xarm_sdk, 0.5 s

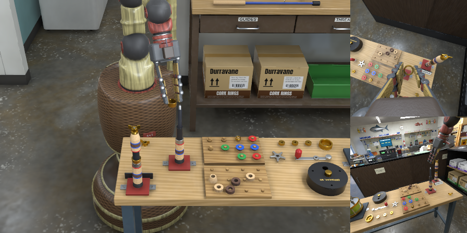R 615 -39 318, 45 0 -89, 1 -100 0, 30. Base. Camera 1798 -462 1153, -76 28 -59, 34 94 0
arm.set_servo_cartesian([615.2, -38.7, 317.9, 179.8, -26.7, 0.8])
arm.set_gripper_position(196)
base.move(0.0, 0.0, 0.0)

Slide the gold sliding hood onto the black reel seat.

arm.set_servo_cartesian([599.4, -5.7, 308.4, 179.7, -26.7, 0.3])
arm.set_gripper_position(145)
base.move(0.0, 0.1, 0.0)
